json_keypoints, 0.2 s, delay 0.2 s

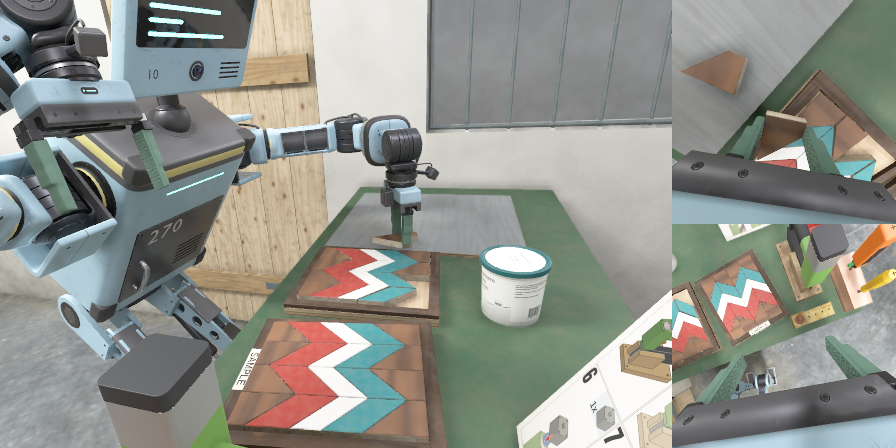R 399 -332 331, 33 -8 -94, -1 -100 8, 110. L 574 212 71, -1 0 -100, 61 -79 -1, 53. Base. Camera 826 -625 444, -42 83 -36, 90 42 -7
{"right": {"points": [359.7, -322.2, 443.9, 399.8, -266.8, 325.8, 398.5, -396.4, 336.1]}, "left": {"points": [575.2, 212.1, 190.8, 596.6, 183.2, 70.6, 551.5, 241.2, 71.1]}, "base": [0.0, 0.0, 0.000]}

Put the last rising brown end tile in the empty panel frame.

{"right": {"points": [359.9, -322.4, 443.9, 399.9, -267.0, 325.8, 398.7, -396.6, 336.1]}, "left": {"points": [628.4, 129.7, 191.0, 641.9, 96.7, 71.1, 613.5, 161.3, 70.9]}, "base": [0.1, 0.0, 0.000]}
